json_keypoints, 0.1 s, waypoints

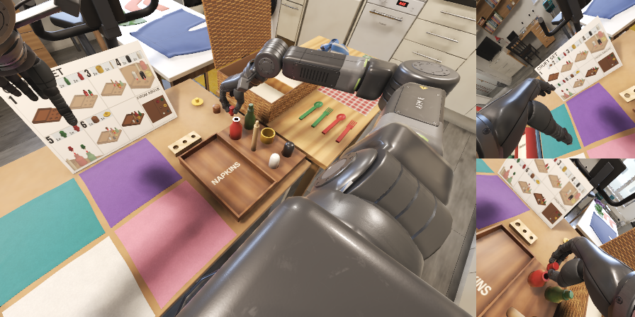R 446 -441 161, 0 0 -100, 98 20 0, 12, tips 15 34 124, 24 59 125, 6 62 125, -10 43 56, -22 41 51. L 532 -53 344, -1 0 -100, -100 0 1, 96, tips 15 12 123, 21 -106 124, 4 -106 125, -13 -107 122, -28 -104 102. Base. Head -46 52. Camera 65 -58 612, 40 -44 -80, -72 -70 3
{"right": {"points": [445.6, -441.1, 281.4, 430.3, -444.2, 161.4, 461.4, -437.9, 161.4], "thumb": [15.3, 33.8, 124.3], "index": [23.9, 59.3, 125.2], "middle": [6.4, 61.9, 125.3], "ring": [-10.0, 43.2, 56.5], "little": [-22.2, 41.4, 51.5]}, "left": {"points": [533.0, -53.2, 464.0, 474.3, -52.9, 344.3, 590.3, -52.9, 343.7], "thumb": [15.1, 12.0, 123.1], "index": [21.1, -105.7, 124.2], "middle": [4.0, -106.2, 125.3], "ring": [-12.5, -106.9, 121.6], "little": [-28.1, -104.4, 102.2]}, "base": [0.0, 0.0, 0.000], "head": [-0.801, 0.899]}

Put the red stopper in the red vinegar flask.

{"right": {"points": [435.8, -453.8, 267.4, 426.0, -455.7, 147.4, 445.5, -451.6, 147.4], "thumb": [15.5, 40.4, 122.3], "index": [22.8, 57.2, 124.5], "middle": [6.1, 56.0, 123.4], "ring": [-10.0, 42.2, 57.5], "little": [-21.0, 41.1, 52.5]}, "left": {"points": [532.6, -52.9, 464.4, 474.4, -52.8, 344.5, 590.4, -52.7, 344.3]}, "base": [0.4, -0.2, 0.000], "head": [-0.798, 0.899]}
